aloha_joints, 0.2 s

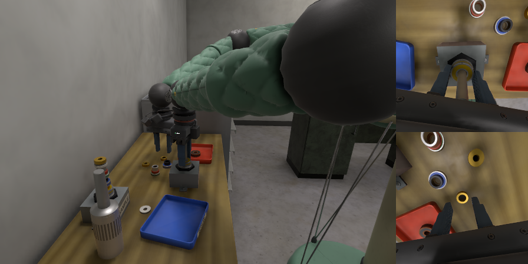R joints 85 -1 -111 70 -88 68 -20, 801 232 47, 0 0 -100, 100 3 0, 37. L joints 72 63 -92 114 74 -77 55, 665 342 80, 0 0 -100, 3 -100 0, 40. Torso joints 748. Camera 402 959 414, 31 -89 -34, -94 -34 1
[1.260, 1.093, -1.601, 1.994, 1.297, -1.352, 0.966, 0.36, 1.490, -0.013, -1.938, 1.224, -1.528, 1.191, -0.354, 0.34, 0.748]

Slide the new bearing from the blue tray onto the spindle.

[1.248, 1.090, -1.608, 1.985, 1.289, -1.339, 0.965, 0.28, 1.491, -0.013, -1.937, 1.222, -1.526, 1.193, -0.356, 0.34, 0.747]
